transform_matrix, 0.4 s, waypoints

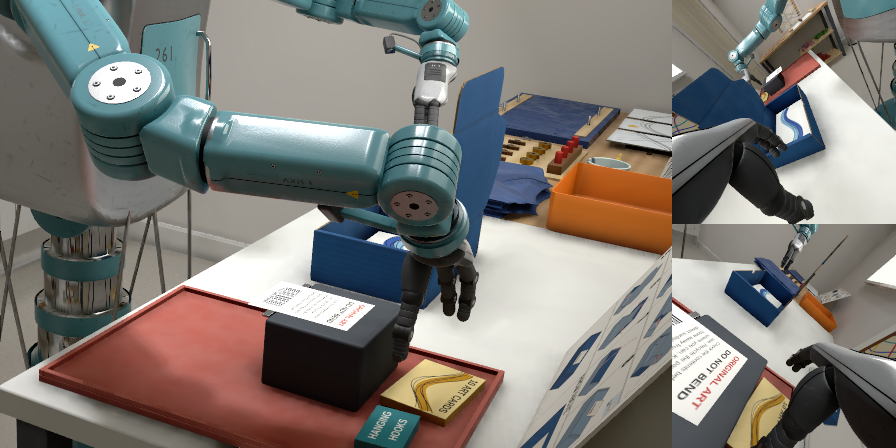R 571 -328 877, 0 2 -100, 30 96 1, 96, tips 15 -18 119, 21 112 121, 4 113 122. L 468 240 932, 0 0 -100, -17 98 0, 75, tips 15 -2 124, 21 -91 125, 4 -92 125. Base. Camera 649 -1209 1281, -20 93 -32, 97 24 9
right matrix: -0.955 0.296 -0.001 0.571 0.296 0.955 0.016 -0.328 0.006 0.015 -1.000 0.877; gripper: 0.096; thumb: 0.015 -0.018 0.119; index: 0.021 0.112 0.121; middle: 0.004 0.113 0.122
left matrix: -0.985 -0.174 -0.002 0.468 -0.174 0.985 -0.002 0.240 0.002 -0.001 -1.000 0.932; gripper: 0.075; thumb: 0.015 -0.002 0.124; index: 0.021 -0.091 0.125; middle: 0.004 -0.092 0.125
base: 0.000 0.000 0.000

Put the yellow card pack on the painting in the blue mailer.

right matrix: -0.955 0.297 0.000 0.570 0.297 0.955 0.014 -0.330 0.004 0.013 -1.000 0.820; thumb: 0.015 -0.019 0.119
left index: 0.021 -0.092 0.125
